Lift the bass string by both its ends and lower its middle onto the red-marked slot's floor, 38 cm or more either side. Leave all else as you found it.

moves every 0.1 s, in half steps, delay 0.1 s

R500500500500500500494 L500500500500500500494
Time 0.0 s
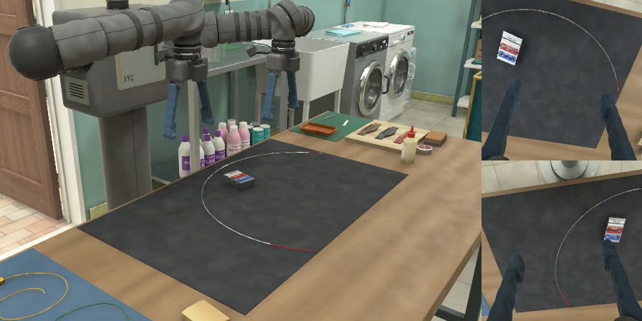C522 R475593536500600500557500582124e414537480 L533598590500600500557500582124e550545671

R506502495500508500500 L502500504500488500500
R517502485500522500482 L508502510500470500482
R532508471502544501500 L515506520500444500500
R550512456502564501470 L521512529500418500477
R559520446502578501500 L525518534500398500500
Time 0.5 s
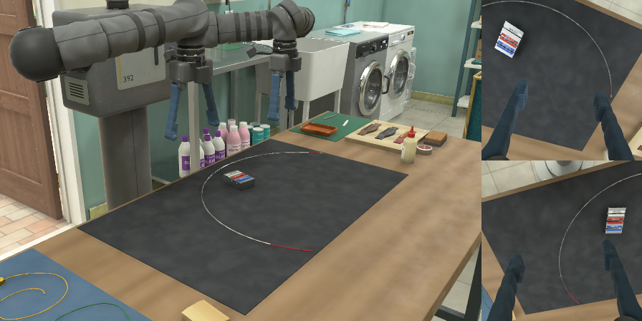C522 R479593533500600501569500572124e414538480 L535599592500600500540500592101e550546672

R564524442502584501460 L527522538500388500489
R565530441502586501460 L529526539500386500500
R565532441502586501460 L529528539500384500488e492540540
R567536442500586500500 L530530538500384500500e492542540
R567538442501586498488 L530534538500384500488e490542539
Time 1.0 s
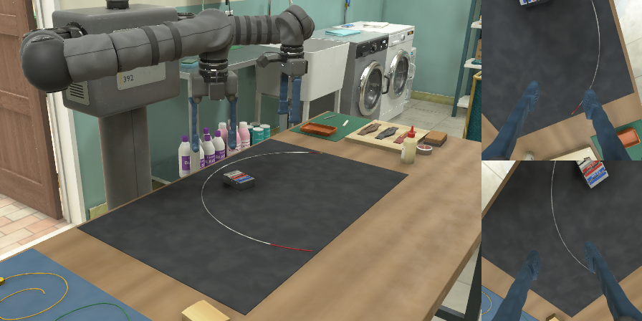C522 R491598523499600503597500526070e419543481 L540603599500600500470500595071e549552681

R567540442501586498500 L529536539500384500500e487538540
R567544442501586498489 L529538539501384498489e487538540
R565546441501588498500 L529540539501384498500
R566548439499588497488e533550516 L529542539500384500488
R566550439499588497500 L529544539500384500500
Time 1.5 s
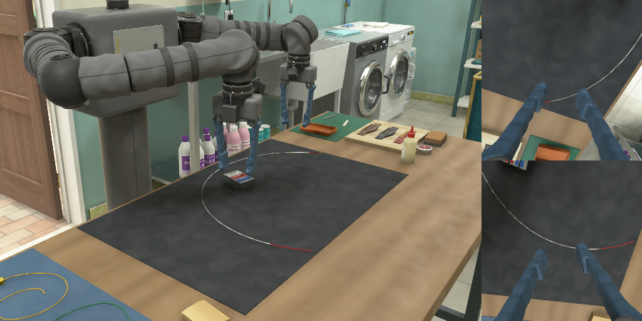C522 R506608510501600505591501459042e425551484 L547611608500600500406500534042e547560689

R567554442499586497496 L529546539500386500496
R567556442499586497500 L529548539500386500500
R567558442499586497500 L529550539501384498500
R568558440499586494500 L529550539501384498500
R566560439499588494500 L529552539501384498500
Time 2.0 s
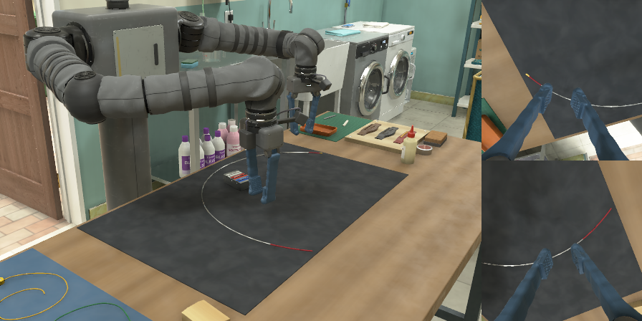C522 R520619497504600504550501413031e433560489 L552621616500600500412500453031e543567697

R566562439498588496500 L529554539500384500500
R568562440498586496500 L529556539500384500500
R561558447498578496500 L527552535500396500500
R551550455498564496500 L521542529501414498500
R535534471497544498500 L512530521501442498500
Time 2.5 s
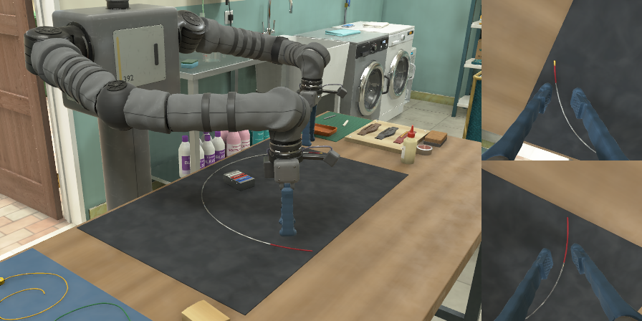C522 R533631485507600501491501400031e445567499 L558632624499600500472500404031e538574704

R520518482497524498500 L506516512500468500500
R509506494
hold
hold
hold
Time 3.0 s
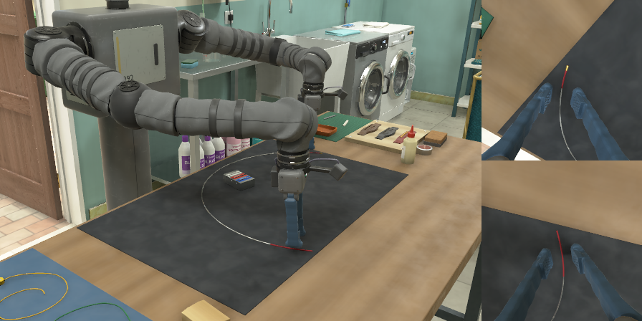C522 R537635482508600498477500403031e451568504 L560635625500600500492500400031e537575706

R502516501500500500486 L498518499501498498486
R503534502500500500469 L497534501501498498469
R503540502 L497540501500498500500e493524500
R501534498500502500500 L500534500500496500500
R488522489501514503500 L507522497500490500500
R472512478501530506500 L513510495500482500500
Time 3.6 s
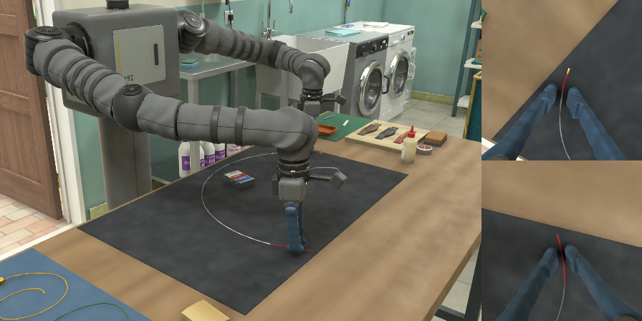C522 R537640483507600498476500403000e451570505 L559640626500600500493500400005e536578705

R446506462503552509500 L523506492500472500500
R425506450505570513500 L534506489500462500500
R409506445508584510500 L541506487499454497500
R402506445505588506500 L543506484501452498500
R388506447502582504500 L546506483500460500500
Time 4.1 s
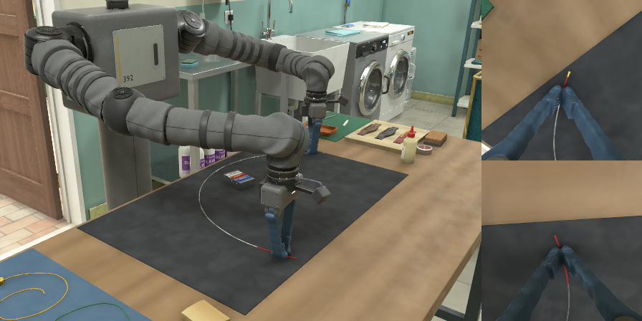C522 R527641476502600499443500418000e446571500 L563641624500600500513500401000e536580703

R374506450501572503500 L547506481501474498500
R363506456501562503500 L546506483498486499500
R355506463502556501500 L546506483499492497500
R350506474502552501500 L541506487499494497500
R349506483503550502500 L537506492501494498500
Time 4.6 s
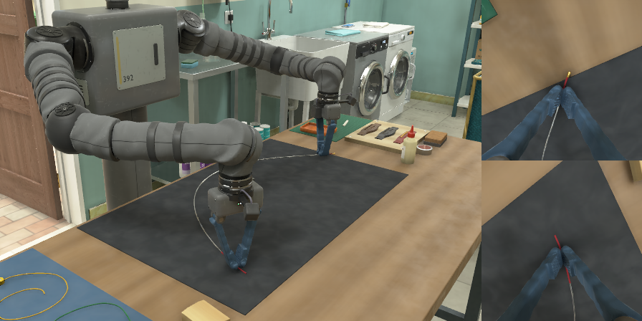C522 R502641466501600499410501455000e420576485 L571641621499600500532500405000e538582697

R348506495503548502500 L534506499501494498500
R348506502502542504512 L528506509500496500512
R348506512502524504500 L521504522500510500500
R348504519502504504500 L509504540501522498500
R350504527502492504500 L491504566499524497500
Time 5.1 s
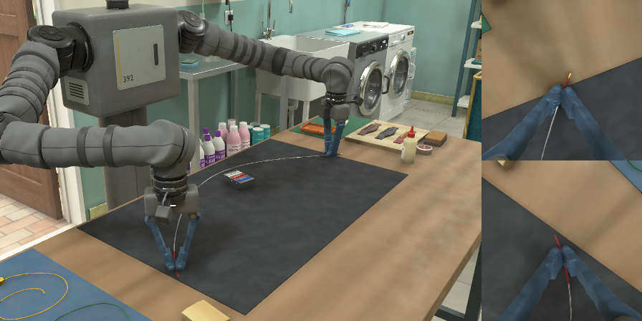C522 R472641464501600499401501485000e389578478 L576640621499600500534500406005e539582696

R355504534502490504500 L469506588
R373506536502500504500 L455506593502496501500
R405504529503508502513 L455504576503486502512
R464498514503502502500 L481496528502494501500
R510494500503492502500 L504494491503510502500
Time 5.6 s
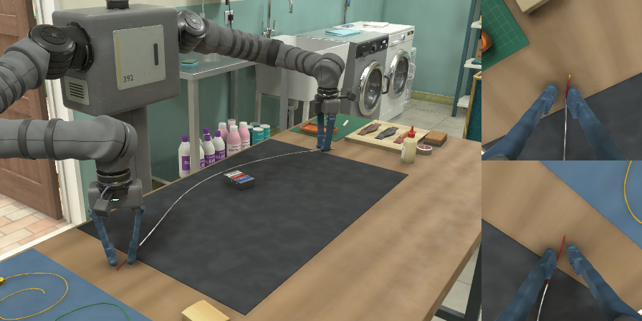C522 R446640469501600499401501484025e362573480 L572640636501600499528499404024e533576710

R529494493501488503500 L515494474502514501500
L514494480
R508496498500496500500 L505496493500504500500
hold
hold
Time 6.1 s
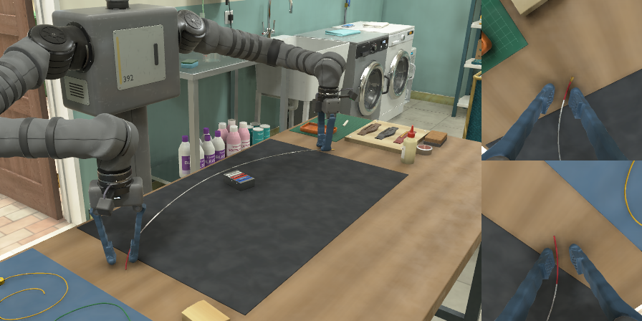C522 R447640469500600500402500479025e364573479 L573640634500600500523500403024e535577708

hold
R508502496500510500482 L503502495500514500483
R515506493500518500500 L507504490500524500500
R515514493 L507514490500522500500
R508520496500510500500 L503520495
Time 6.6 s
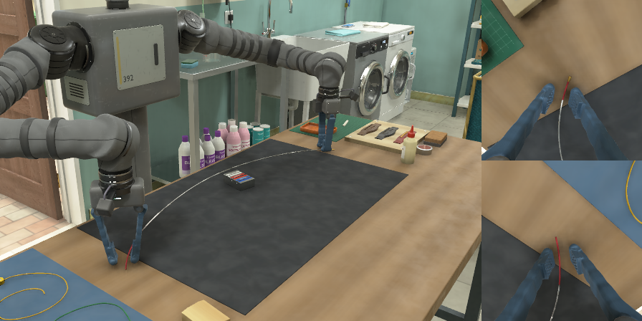C522 R448640469500600500401500483025e365574479 L573640633500600500517500401024e535577707

R502520497 L500520500
hold
R503512499499500502495 L500512500500500500495
hold
hold
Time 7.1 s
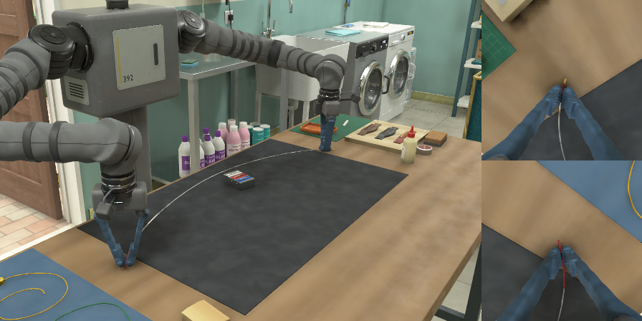C522 R449641468500600500401500488001e366575479 L574641633500600500512500401001e535577707

hold
R502510501
R503508499 L501508498
R503504499 L501504498
R503496499497500498500 L501496498501500496500
R503486499491500499500 L500486500501500491500
R502474501485500497500 L500476500502500487500
R500466500482500497500 L500468500501500484500
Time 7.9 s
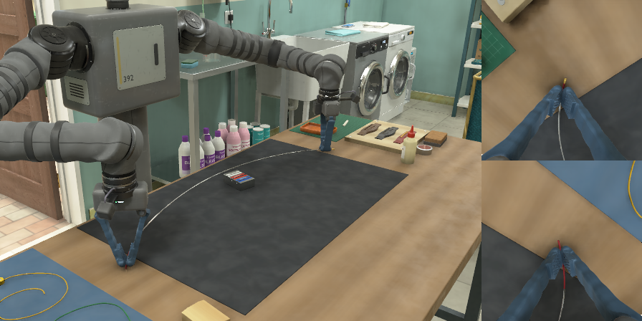C522 R450641468500600498401500487000e366575479 L574641632502600500512500401000e535577707

R500474500 L500474500502500487500
hold
hold
hold
hold
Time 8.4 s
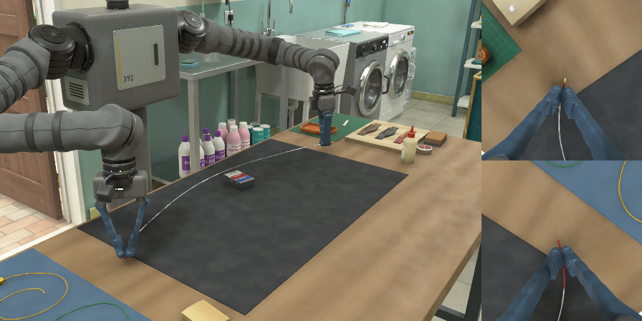C522 R450636468501600490401500488000e365573479 L574636632510600501512500401000e535575709

R485496507488512499500 L489496512501486491500
R468492514478526500500 L479492527504472481500
R449482525471542500500 L466482542507458473500
R434474532472552502500 L459474549508448471500
R422464539473562503500 L457464555510440475500
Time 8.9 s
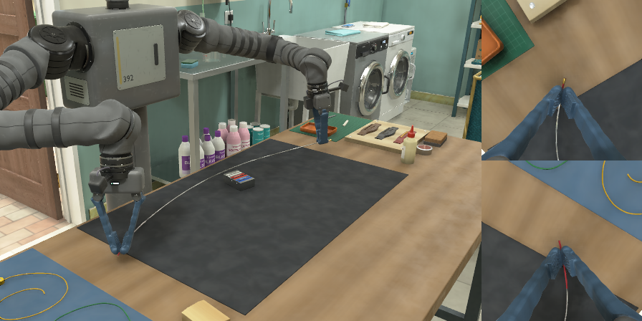C522 R445635470500598481400500499000e362572480 L571635636518598505524500403000e533573712

R412456543477568506500e477468501 L455456559510436478500
R408448548481570506500e482454497 L460450555513438482500e507460505
R408444548485568507500e485444497 L466444549512442486500e512448496
R414442547490562508500e487444498 L477442537508450491500e516446491
R423442544494554508500e487448498 L489440524506462495500e515454489
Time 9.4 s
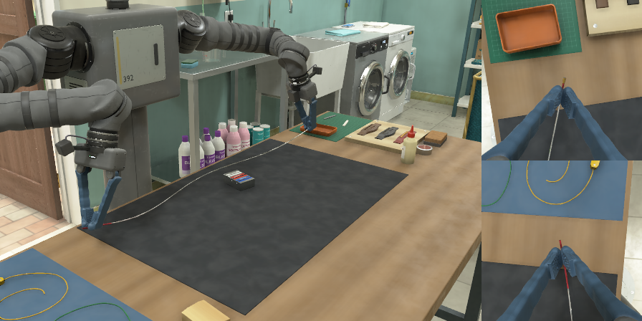C522 R428626479485594468410501544000e356564480 L562626647528593522562499422000e532566716

R442444538499542509500e494454498 L507444505e517464483
R460448533504530508500e502460497 L524448490503492499500
R479454527507522507500e511466495 L540454477502502501500
R489460524505518506500e515470493 L549460471502508501500e523482467
R498470520504514505500e519476494 L555470465502510501500e522480464
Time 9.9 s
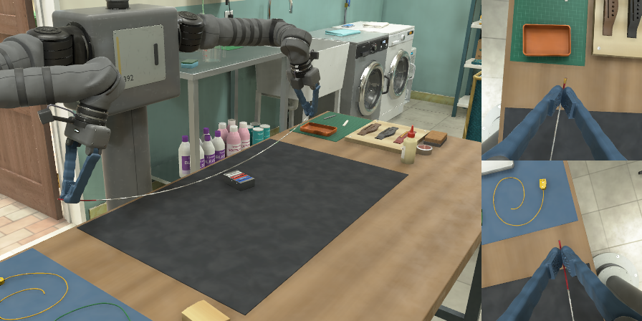C522 R416615487473592473427498568000e355555480 L564615648527592528574499432000e536559712

R504480519502512504500e522482493 L561480464500510500500e522480464
R509490518502510501500e522488493 L562490463500510500500e521482463
R513496516500508500500e522492493 L563496466501510498500e519484465
R517502514498508499500e522494493 L560502466501510498500e518484466
R518504513498506499500e523496494 L558504469499508497500e516484470
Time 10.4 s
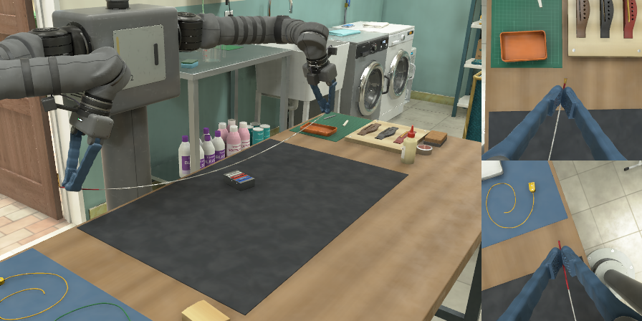C522 R417611491469592477433496574000e359552478 L576611641528592527569501427000e540555705

R518506510497504498500e521496495 L550506474498506499500e514486473
R516506509498504496500e518496495 L542506478498506499500e510490478
R513506506498502496500e512496496 L533504484
R511504502e509494497 L525504488
R507502500498500499500
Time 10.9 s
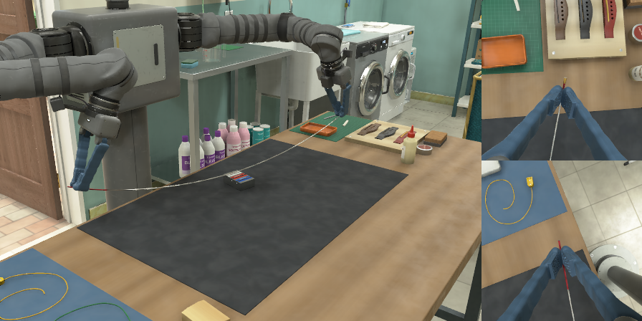C522 R421612493469592476435498576000e363551477 L586612636529592526565501424000e543553699

hold
hold
hold
hold
hold
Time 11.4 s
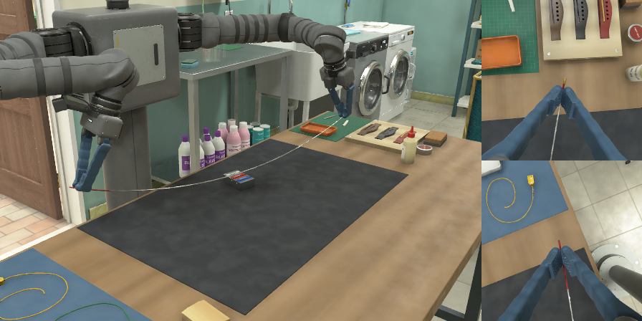C522 R421612493470592475435499576000e364550477 L588612635530592525565500424000e544553698

hold
hold
R500506500 L500506500
R499514502 L500514500
R499518502e500500500 L500518500
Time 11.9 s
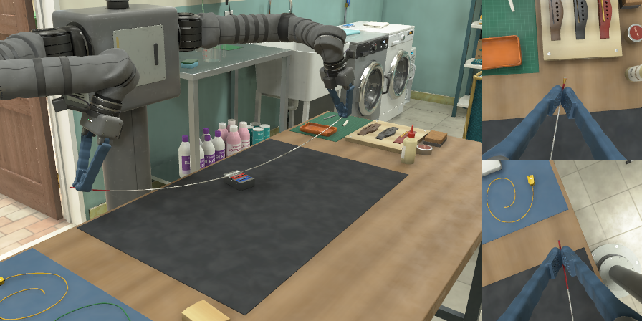C522 R422612493470592475435499576000e364550477 L588612635530592525565500424000e544553698

R499520502e500498500 L500520500
R500516500e500494500 L499516502
R500512500e500494500 L500512500
R500508500e500494500 L500508500
R500508500e500494500 L500508500
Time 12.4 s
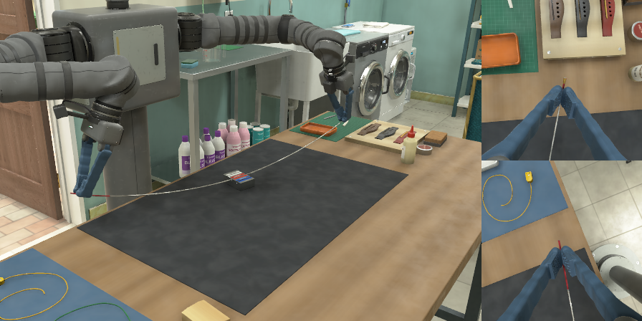C522 R421616493470592475435499576000e364550477 L588616635530592525565500424000e544554698

R500508500 L500508500
R500508500 L500510500
R500514500 L500514500
R500520500 L500520500
R500518500 L500516500
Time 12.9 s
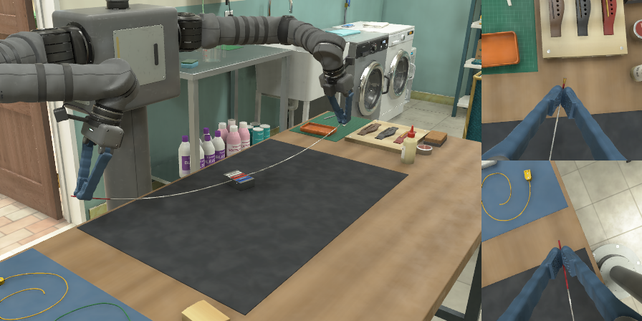C522 R421618493470592475435499576000e364549477 L588618635530592525565500424000e544555698

L500510500
hold
hold
hold
R507500490500492500500 L508500491500508500500
R516500480500484500500 L516502480500516500500
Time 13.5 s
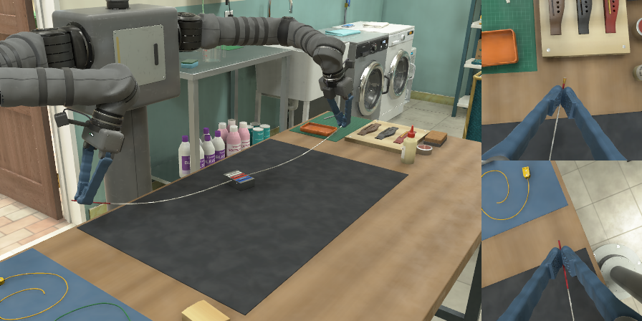C522 R421620493470592475435499576000e365550477 L588620635530592525565500424000e544556698

R532504464501474498500 L529504464499528502500
R543508455502464497500 L537508450498536503500
R550512449503458495500 L543512442497542505500
R554518447506456495500 L543518437495544507500
R554524447507456493500 L540524438494544508500
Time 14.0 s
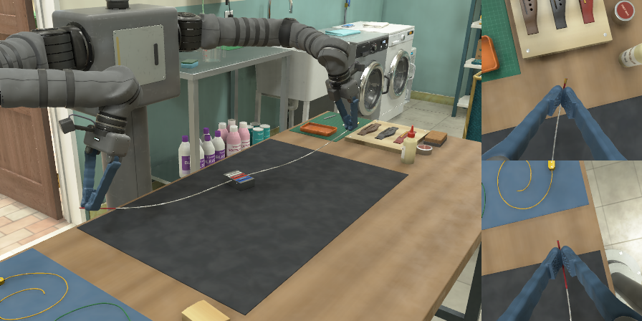C522 R428621486476593471422499563000e366550477 L594621628532593519549501413000e545557694

R554530450510456492500 L538530438495544511500
R553538454514458490500 L537538440494542515500
R551546458520460489500 L533546442494540520500
R548558463525464488500 L528558446493536524500
R543568469528468488500 L522568454492532529500
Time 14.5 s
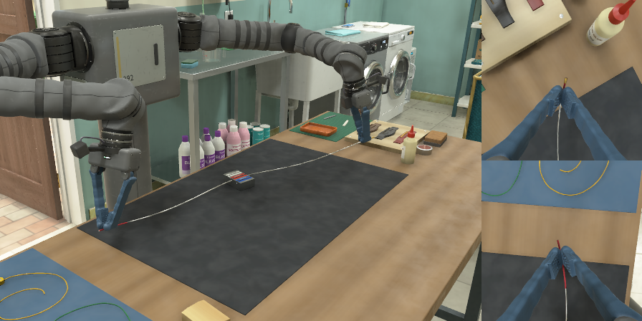C522 R439628476489596475407499536000e365553477 L602627615527596507521501402000e548560685

R531566480527476489500 L516566467495522528500
R520558489524486490500 L506558480496514524500
R508536496 L502536489497506515500
R501520498508498496500
R501506498
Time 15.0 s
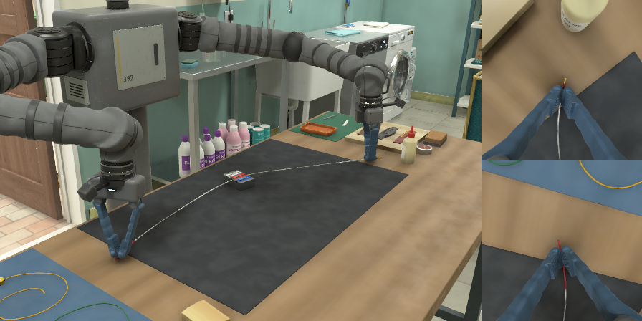C522 R445640472497600491402499521000e365558477 L605640609509600501505500400000e549566675

R500502500
hold
hold
R500498500500500500525 L500500500500500500525
R500498500500500500537 L500498500500500500537
R500496500 L500496500
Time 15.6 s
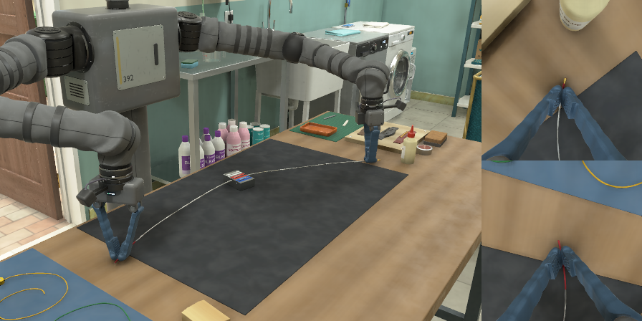C522 R445640472498600492402500521000e365558477 L605640608508600500505500400000e549566674

R500490500500500500540 L500490500500500500540
R500470500500500500534 L500470500500500500537
R504446501500500500523 L501446498502500501524
R502412501e493464500 L500412500
R500390500 L499390502
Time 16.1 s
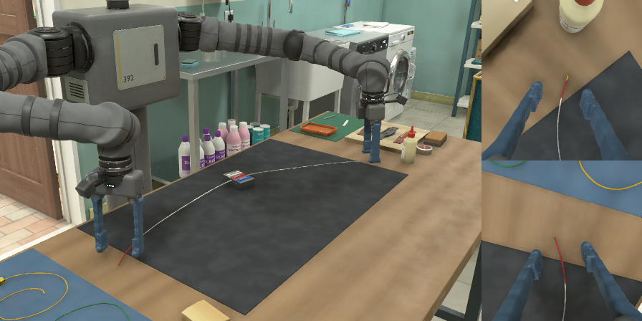C522 R445634472498600492402500521062e364557477 L605635608508600500505500400062e549564675

R500392500 L500392500500500500500
R499408502 L499408502
R500442500 L500442500
L500472500
hold
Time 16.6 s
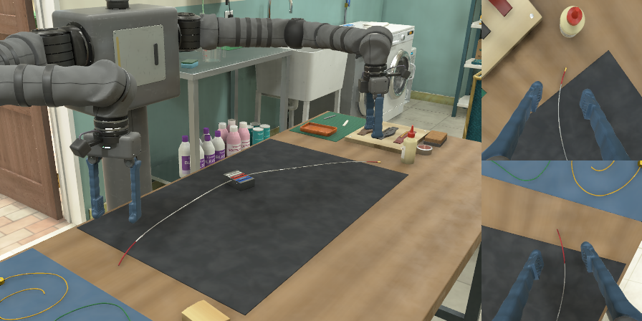C522 R445616472499600492402500521062e363550477 L605616608508600500505500400062e550555676

hold
hold
hold
hold
hold
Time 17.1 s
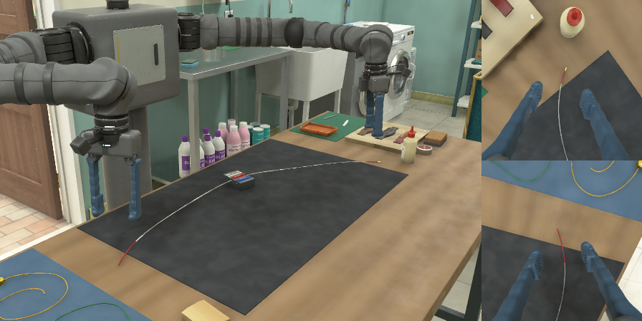C522 R445616472498600492402500521062e363549477 L605616608508600500505500400062e550554675

hold
hold
hold
hold
hold
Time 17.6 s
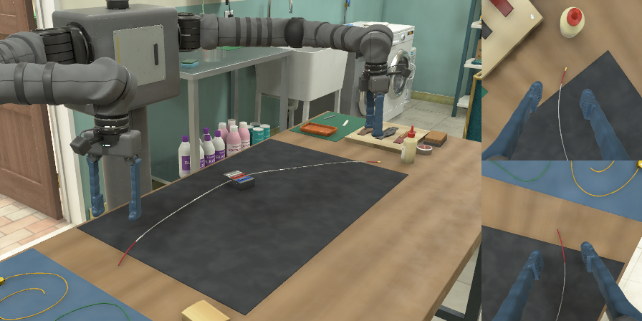C522 R445616472498600492402500521062e363549477 L605616608508600500505500400062e550554675

done
